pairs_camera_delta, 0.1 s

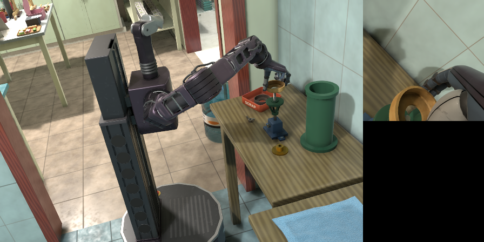R 340 -131 1335, 15 84 52, 94 -29 19, 66, tips 13 -2 106, 20 77 106, 5 77 105, -9 35 47, -18 35 42. Base. Camera 856, -15 -84 -53

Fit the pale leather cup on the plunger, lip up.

position x=+3 y=+21 z=+14 rotation rx=+0.2 ry=-0.1 rz=+0.0 grip=-15 thumb thumb_x=+0 thumb_y=+8 thumb_z=+2 index index_x=-1 index_y=-5 index_z=+1 middle middle_x=+0 middle_y=-4 middle_z=+0 ring ring_x=+0 ring_y=-1 ring_z=+1 little little_x=+0 little_y=+0 little_z=+0 | base forward=+0 left=+0 turn_left=+0.0
